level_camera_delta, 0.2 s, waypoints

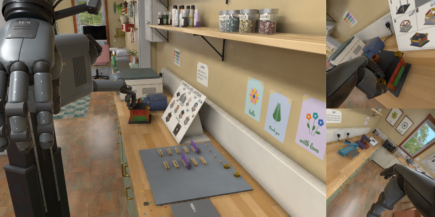R -160 130 333, -1 100 0, 19 1 -98, 96, tips 17 -13 122, 29 106 123, 6 107 125, -18 107 121. L -211 538 1625, 0 100 0, -47 0 -88, 20, tips 17 -27 123, 25 -62 124, 6 -66 125, -14 -42 56. Base. Camera 660, 0 32 95, 100 0 0

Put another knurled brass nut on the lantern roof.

R499500500t500500500 L499499500500494500505t500502500i500498500m500498500r500500500 B500500500
